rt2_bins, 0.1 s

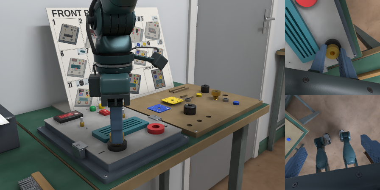R 412 -63 270, 0 0 -100, 0 -100 0, 110. L 130 563 48, 0 0 -100, -100 4 0, 25. Base. Camera -338 581 269, 94 -14 -30, -15 -99 -1

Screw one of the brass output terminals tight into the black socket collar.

0 128 128 128 128 128 128 0 128 128 128 128 128 85 254 128 128 128
